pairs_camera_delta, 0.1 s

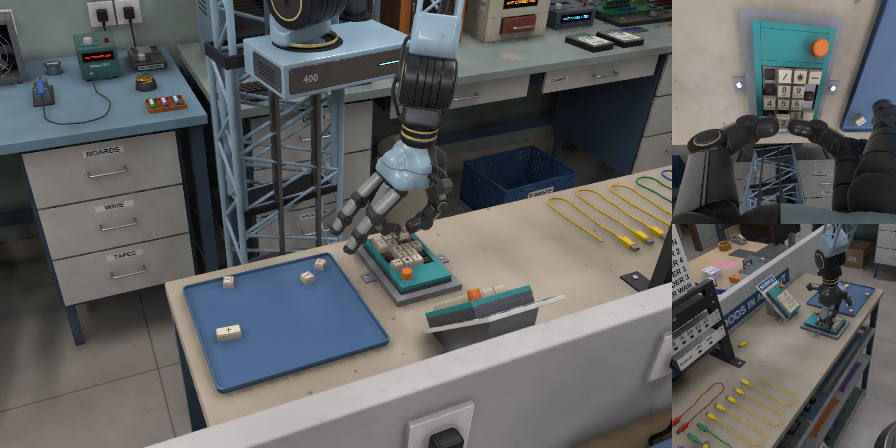R 119 13 1135, -9 85 52, -92 13 -38, 10, tips 0 -18 158, 30 116 164, 0 15 160, -30 116 164. Camera 686, 1 -84 -55

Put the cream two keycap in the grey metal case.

position x=+0 y=+1 z=+1 rotation rx=+0.0 ry=-0.1 rz=-0.1 grip=-10 thumb thumb_x=+0 thumb_y=+2 thumb_z=-1 index index_x=+0 index_y=+0 index_z=+0 middle middle_x=+0 middle_y=-3 middle_z=-1 ring ring_x=+0 ring_y=+0 ring_z=+0
